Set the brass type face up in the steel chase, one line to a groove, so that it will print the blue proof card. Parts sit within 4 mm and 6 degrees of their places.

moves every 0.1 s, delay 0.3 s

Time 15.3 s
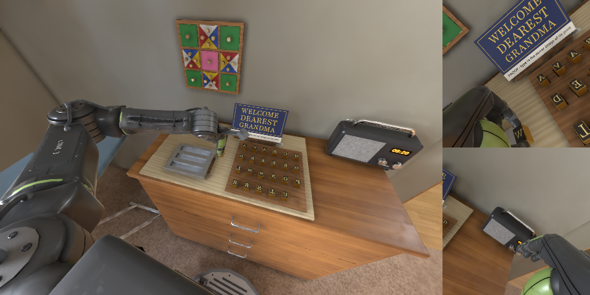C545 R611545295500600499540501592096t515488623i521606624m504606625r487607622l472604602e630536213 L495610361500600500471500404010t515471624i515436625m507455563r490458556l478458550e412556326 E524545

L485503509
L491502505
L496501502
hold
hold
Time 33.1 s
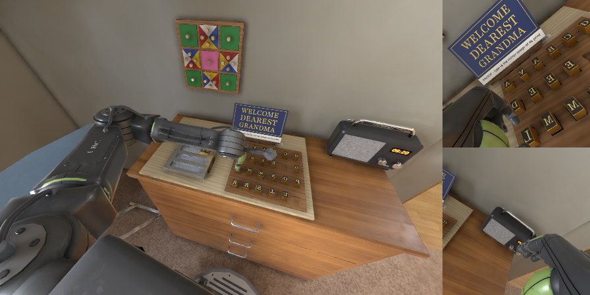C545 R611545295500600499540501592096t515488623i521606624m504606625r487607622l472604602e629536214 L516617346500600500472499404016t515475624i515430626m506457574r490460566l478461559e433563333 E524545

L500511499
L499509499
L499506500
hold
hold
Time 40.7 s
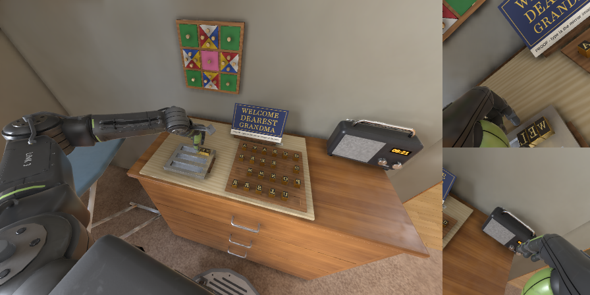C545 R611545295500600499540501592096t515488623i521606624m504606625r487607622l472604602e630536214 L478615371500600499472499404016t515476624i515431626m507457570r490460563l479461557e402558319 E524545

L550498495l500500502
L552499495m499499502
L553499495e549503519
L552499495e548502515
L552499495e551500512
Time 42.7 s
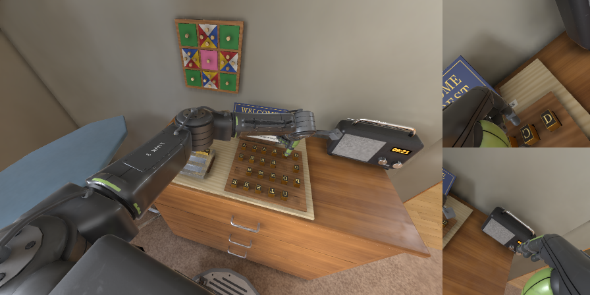C545 R611544295500600499540500592096t515488623i521606624m504606625r487607622l472604602e629535214 L567616365500600500471500404017t515475624i515431626m506457574r490459566l478461560e483561329 E524545

hold
hold
L498499500
hold
L498499500
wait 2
L498503501t500502500i500498500
L498508502
L499511502t500502500
L499511501
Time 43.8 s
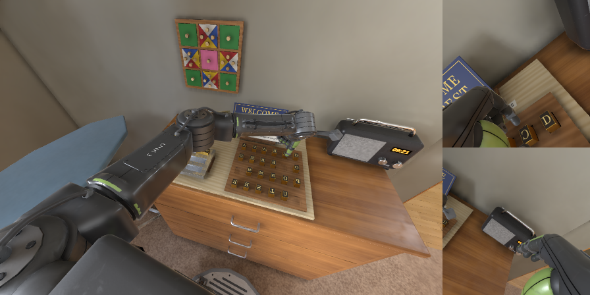C545 R611544295500600499540501592096t515488623i521606624m504606625r487607622l472604602e629535214 L567617365500600500471500404017t515476624i515430626m506457574r490459566l478461560e483562329 E524545

L499508500
L499505499
hold
L498500499
hold
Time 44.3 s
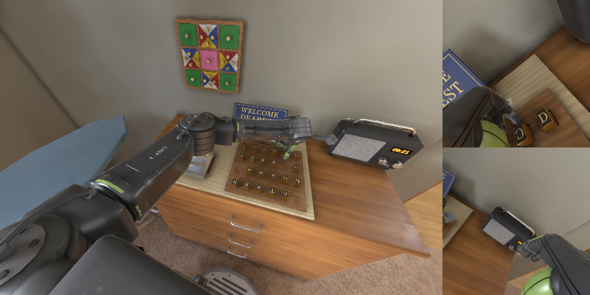C545 R611544295500600499540501592096t515488623i521606624m504606625r487607622l472604602e629535214 L567622366500600500471500404020t515478624i515429626m506457574r490459566l478461560e484565328 E524545

hold
Lt500495500i499506500
L499499499500499499500
Lt500495500i500506500
Lt500496500i501506500
Lt500496500i500502499
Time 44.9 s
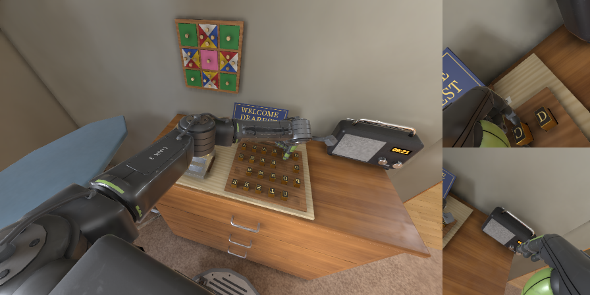C545 R611544295500600499540501592096t515488623i521606624m504606625r487607622l472604602e629535214 L567623366500600500472500404014t515474624i515433626m506457574r490459566l478461560e484565328 E524545

Lt500499500i500504499
Lt500494498i501510497m500500499r500500499l501500499
Lt501487496i502516495m500500497r500500497l501500497
Lt501483495i503520494
L499497499i503519494m500500497r500500497l501500497
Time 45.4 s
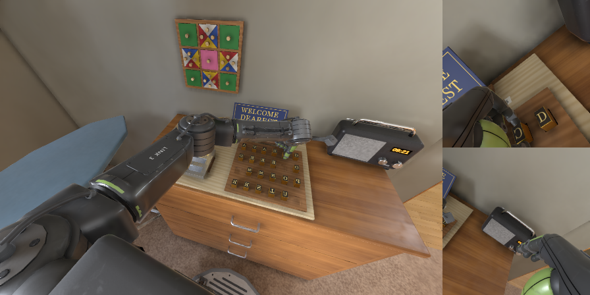C545 R611544295500600499540501592096t515488623i521606624m504606625r487607622l472604602e629535214 L567623366500600500472500404011t515472624i515435626m506457574r490459566l479461560e484565328 E524545

L498492499m500500497r499500497l501500497
L498486499t502483495i503518494m500500497
L494480499m500500497r500500497l500500498
L489477501
L481480502m500500497r500499497l500500498e482488508
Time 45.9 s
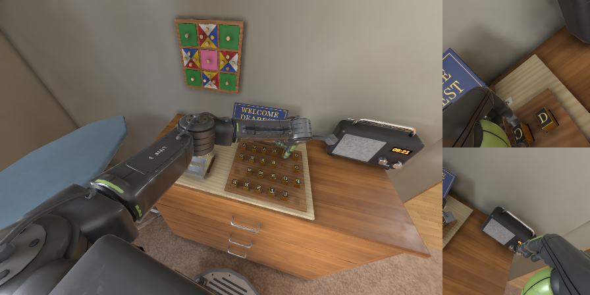C545 R611544294500600499540501592096t515488623i521606624m504606625r487607622l472604602e629535214 L567620366500600500472500404010t515471624i515436625m506456569r490460561l479461555e483564328 E524545

L474486502e477489510
L464492502m500500497r500499498l500499498
L456497502
L452498503500501500500
L449499503m500499498r499499499l500499499
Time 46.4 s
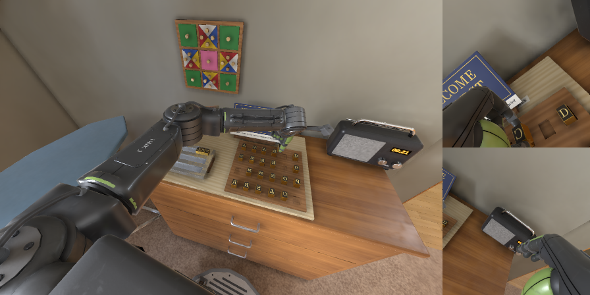C545 R611545295500600499540501592096t515488623i521606624m504606625r487607622l472604602e629536214 L556612367500600500472500404010t515471624i515436625m506456565r490459557l479461552e471559333 E524545

L449499503e454497503
L449499503
L449498503
L449500503
L450499503
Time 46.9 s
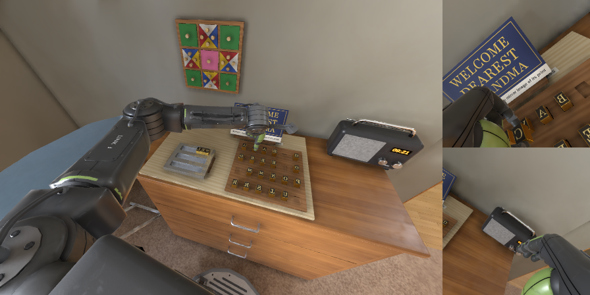C545 R611545295500600499540500592096t515488623i521606624m504606625r487607622l472604602e629536213 L530613368501600501471501404010t515471624i515436625m506455562r490458556l478459551e445559336 E524545

L449499503e454496487
L449499503e457494485
L449499503
L449500503
L451498503
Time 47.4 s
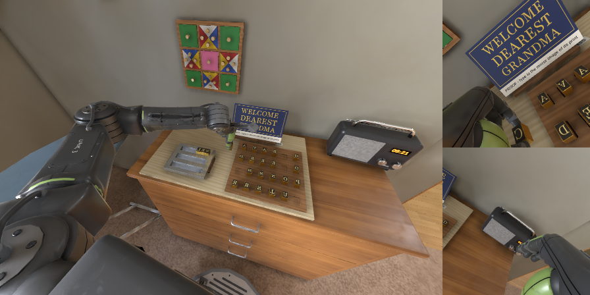C545 R611545295500600499540500592096t515488623i521606624m504606625r487607622l472604602e629536213 L503613370501600500471500404010t515471624i515436625m506455562r490458556l478459551e420559330 E524545

L454500502500500501500
L459500502
L467501502
L475503501
L484504500
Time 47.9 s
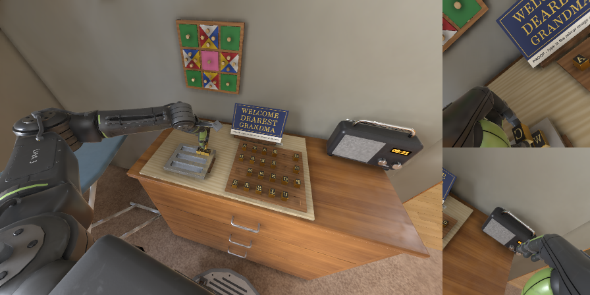C545 R611545295500600499540500592096t515488623i521606624m504606625r487607622l472604602e630536214 L478614371500600500471500404010t515471624i515436625m506455562r490458556l478459551e401557318 E524545

L490503500
hold
hold
L500498499
hold
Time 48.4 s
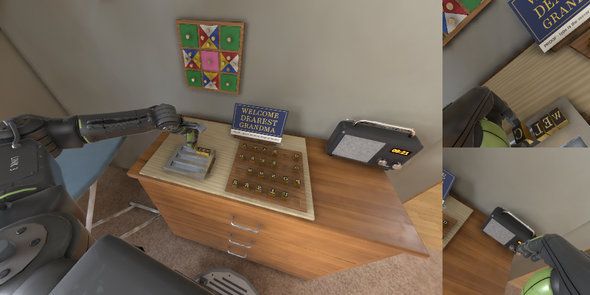C545 R611545295500600499540501592096t515488623i521606624m504606625r487607622l472604602e630536214 L470616372500600500471500404010t515471624i515436625m506455562r490458556l478459551e395557313 E524545

hold
hold
hold
L501499499
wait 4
L500500500498499500500
L500502501
L500503501
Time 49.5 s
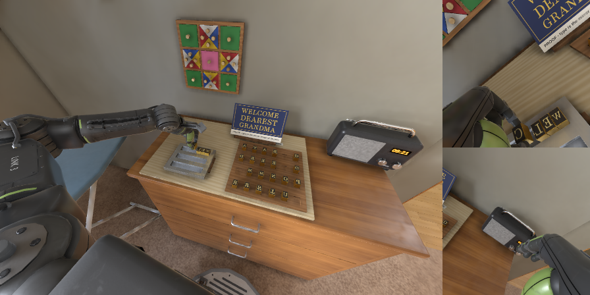C545 R611545295500600499540501592096t515488623i521606624m504606625r487607622l472604602e630536214 L470616372500600500471500404010t515471624i515436625m506455562r490458556l478459551e395557313 E524545

L500504499
L500504498
L499505499
L499505499
L500505499
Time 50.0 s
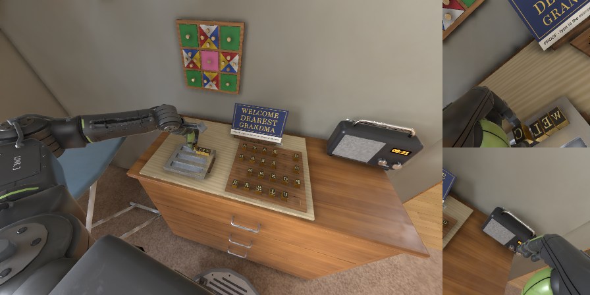C545 R611545295500600499540501592096t515488623i521606624m504606625r487607622l472604602e630536214 L470618372500600498472498404010t515471624i515436625m506455562r490458556l478459551e396558314 E524545

L500504499
L500504499
L501503499
L502502498
L502501498e503497503
